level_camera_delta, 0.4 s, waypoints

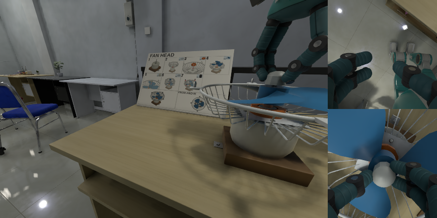R 212 12 226, 0 100 0, -6 0 100, 20, tips 0 -19 145, 12 17 146, -12 19 146. L -283 -98 129, 0 100 0, 99 0 13, 25, tips 0 22 145, 12 -21 146, -12 -21 146. Base. Camera 196, 0 34 94, 100 0 0

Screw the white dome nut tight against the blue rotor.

R498500500500606500486t500514494i500489496m500488496 L499501500500499499501t500499501i500500500m500500500 B500500500
